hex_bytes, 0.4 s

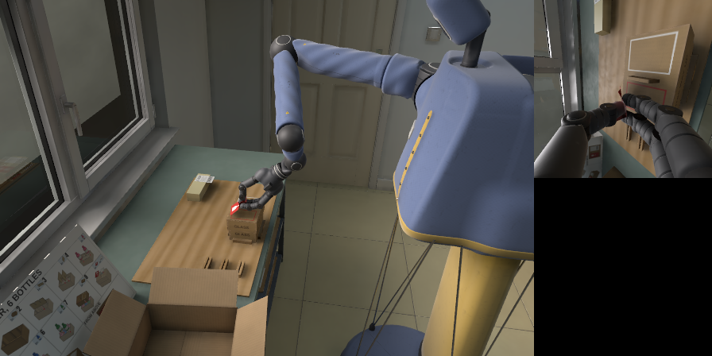R -75 886 1299, -67 73 11, 72 68 -12, 0, tips 0 -7 175, 15 7 177, -15 5 178. Base. Camera 1060, 0 52 86, 100 -1 0

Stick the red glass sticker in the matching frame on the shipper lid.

80F84282855A8017FBFFF8008008008008008008007F27FF800800803
